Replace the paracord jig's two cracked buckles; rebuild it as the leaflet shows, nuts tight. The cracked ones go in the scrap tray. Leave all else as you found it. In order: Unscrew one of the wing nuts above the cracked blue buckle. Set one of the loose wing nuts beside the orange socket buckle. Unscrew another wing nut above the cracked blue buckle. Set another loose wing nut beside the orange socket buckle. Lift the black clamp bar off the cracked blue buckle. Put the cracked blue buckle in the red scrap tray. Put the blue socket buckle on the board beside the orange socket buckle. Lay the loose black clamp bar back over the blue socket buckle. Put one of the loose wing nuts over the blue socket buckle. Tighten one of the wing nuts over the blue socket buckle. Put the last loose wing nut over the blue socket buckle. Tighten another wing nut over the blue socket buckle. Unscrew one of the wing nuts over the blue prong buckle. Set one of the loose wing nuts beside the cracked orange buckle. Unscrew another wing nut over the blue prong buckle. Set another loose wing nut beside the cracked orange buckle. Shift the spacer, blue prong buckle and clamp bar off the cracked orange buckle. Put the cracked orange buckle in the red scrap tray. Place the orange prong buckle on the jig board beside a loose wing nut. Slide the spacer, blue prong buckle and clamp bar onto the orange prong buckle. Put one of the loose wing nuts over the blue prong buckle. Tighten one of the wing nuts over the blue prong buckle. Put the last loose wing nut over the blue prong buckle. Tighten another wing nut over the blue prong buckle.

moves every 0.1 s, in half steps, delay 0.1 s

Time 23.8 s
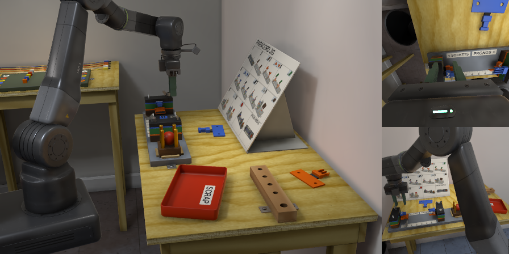C521 R480617645500600499515499401035e423522582

R448498507
R448498485
R474498462
R504498449
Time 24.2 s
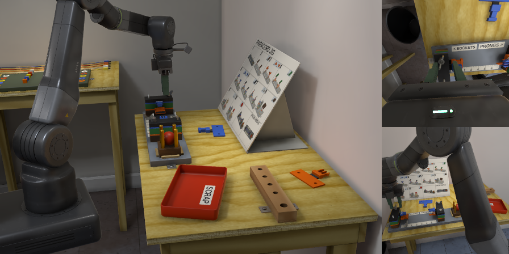C521 R471617647500600500515500401036e419521581

R530498463
R546496490
R543500517
R529500533
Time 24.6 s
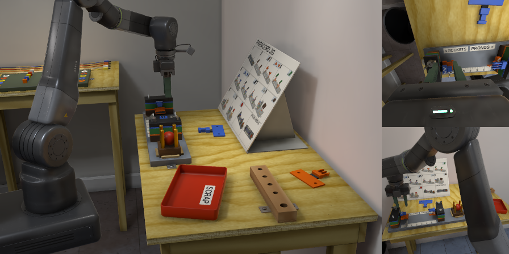C521 R477617641500600500515500401036e420520578

R503498537
R480498528
R470496513
R474498499
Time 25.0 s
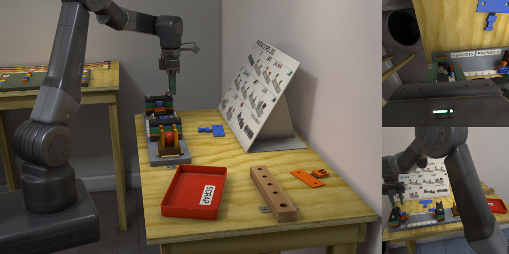C521 R478617648500600499515499401036e422523584

hold
R495498496
hold
hold
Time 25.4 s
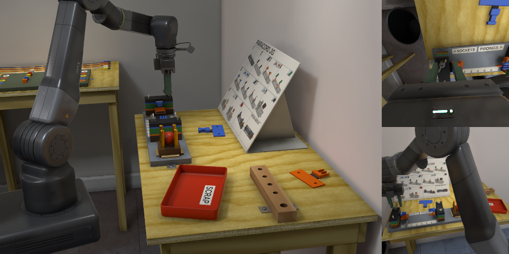C521 R475617648500600500515500401036e421522583

R498508505500500500489
R497516512500500500464
R498512510
hold
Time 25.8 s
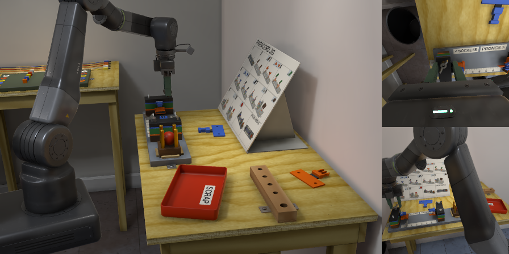C521 R475619650500600499515499401036e421523584

hold
hold
hold
hold
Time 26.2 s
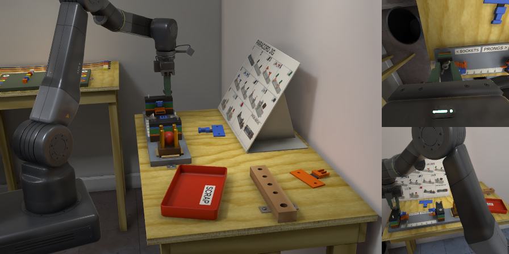C521 R475619651500600500515500401014e421523585

hold
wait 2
R499492497
R499488497
hold
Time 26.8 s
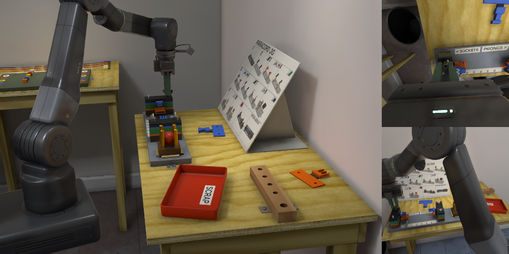C521 R475618651500600500515500401014e421523585

hold
hold
R499486497
R501476494
R506476478
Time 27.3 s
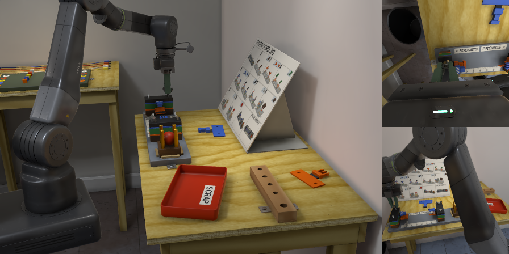C521 R475616651500600500515500401014e421523584

R509484460
R512496446
R513508442
R511528457
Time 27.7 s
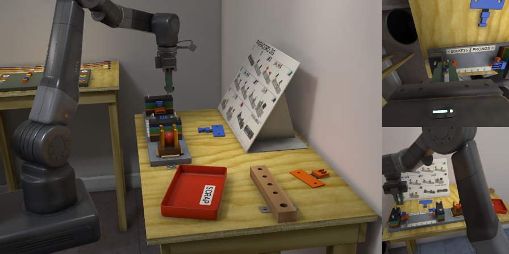C521 R477614642500600500515500401014e420520579

R506546477
R502564490
R499572497
R498566499
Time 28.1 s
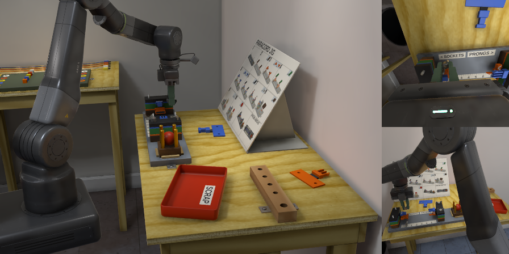C521 R478626637500600499515499401014e422521579

R499550497
R499528497
R498512499500500500510
hold
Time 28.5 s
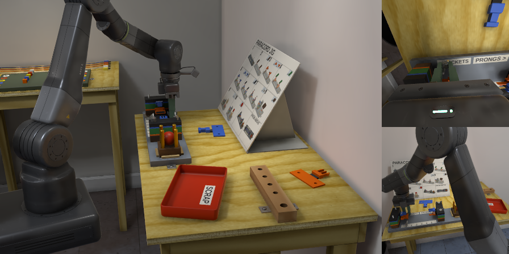C521 R478636637500600499515499401014e425524583

R499500497
hold
hold
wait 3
R499482497
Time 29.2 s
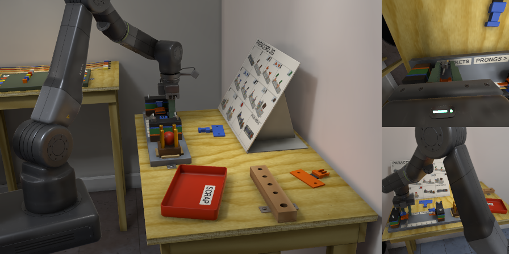C521 R478636637500600499515499401024e425524584

R499462497
R499438497
R498424499502500501540
R498426499502502501540
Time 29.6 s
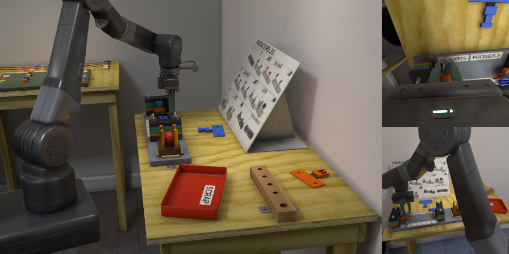C521 R478629637500600499515499401024e423522581

R499438497500506500540
R497458503500520500540
R490474507500536500540
R487484509500546500540
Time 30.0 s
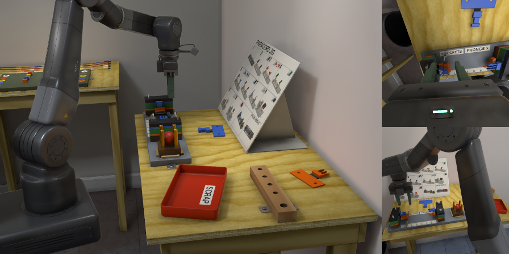C521 R478615638500600500507500400058e420519576

R483490512500552500540
R483494514500556500540
R482496516500560500525
R482498516500566500500
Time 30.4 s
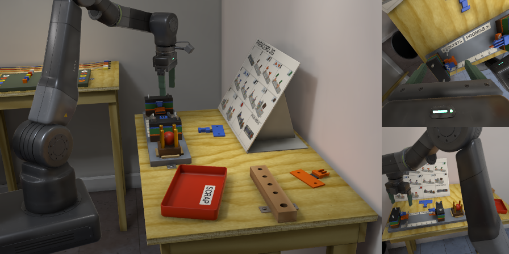C521 R475613641500600500469500405104e418519576

R482498516500568500500
R483498514500568500500
R483500514500566500500
R483502514500560500500
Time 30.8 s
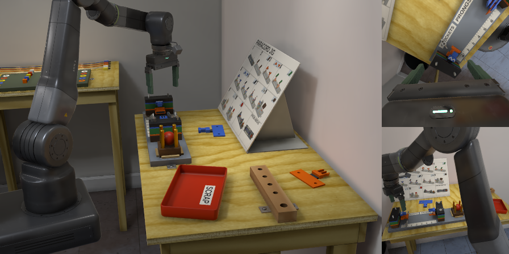C521 R471613645500600500426500433110e417519578

R482504516500556500500
R483506512502552501500
R487512509503544499500
R491524505500530500500
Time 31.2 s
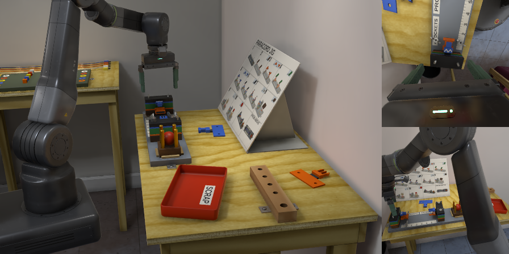C521 R467614648500600500404499470110e416520580

R495536502500516500500
R498538499
R499532497500502500460
R499518497500500500460
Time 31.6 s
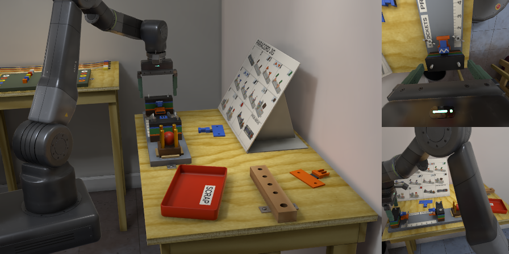C521 R466621649500600500401500485110e417521583

R501504498500500500460
R500498496500500500460
R499498497502500501490
R499498497502500501490
